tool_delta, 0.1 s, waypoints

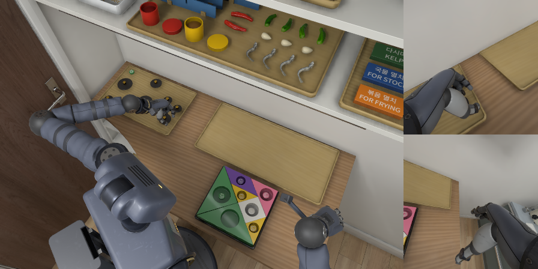R 316 966 249, 0 100 0, 84 0 55, 96, tips 15 -12 123, 21 106 124, 4 106 125, -13 107 122, -28 104 102. L -182 1135 760, 28 94 -17, -59 3 -81, 20, tips 15 -22 125, 15 -71 126, 6 -43 74, -10 -40 66, -21 -39 60. Base. Camera 2043, -3 86 51, 100 3 0

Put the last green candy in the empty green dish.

R500500500t500500500 L392461469517498449499t500501500i500500500m500500500l500500500
